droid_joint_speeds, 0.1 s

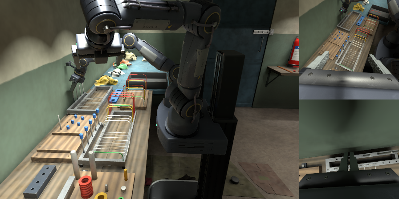R joints -2 56 -9 55 -16 38 7, 744 -255 991, 50 -2 -87, -5 -100 0, 4. L joints 26 -1 -10 76 33 104 -99, 364 349 1308, 28 -71 -64, -93 -37 0, 110. Torso joints 568. Base. Camera 180 951 1445, 4 -92 -39, -100 -4 0

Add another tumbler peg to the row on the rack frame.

[0.02, 0.04, 0.02, -0.02, 0.01, 0.00, -0.02, 1.00, 0.00, 0.00, 0.00, 0.00, 0.00, 0.00, 0.00, 0.00, 0.000, 0.000, 0.000, 0.00]
